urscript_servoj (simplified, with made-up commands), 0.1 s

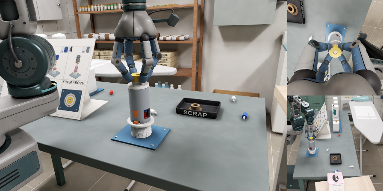R joints 5 45 -11 121 1 70 162, 392 -224 185, -1 0 -100, -83 56 0, 32, tips 0 -25 156, 26 0 158, 0 26 157, -25 0 157. Torso joints 576. Base. Camera -99 -521 328, 82 47 -33, 48 -87 -5
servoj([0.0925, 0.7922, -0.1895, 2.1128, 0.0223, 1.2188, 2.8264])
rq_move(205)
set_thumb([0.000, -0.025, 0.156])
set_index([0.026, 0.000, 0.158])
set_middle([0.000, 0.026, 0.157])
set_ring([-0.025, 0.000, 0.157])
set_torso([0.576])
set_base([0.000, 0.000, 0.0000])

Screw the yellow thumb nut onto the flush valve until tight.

servoj([0.0946, 0.7984, -0.1907, 2.1111, 0.0073, 1.2222, 2.8446])
rq_move(227)
set_thumb([0.000, -0.018, 0.153])
set_index([0.013, 0.000, 0.152])
set_middle([0.001, 0.014, 0.151])
set_ring([-0.014, 0.000, 0.151])
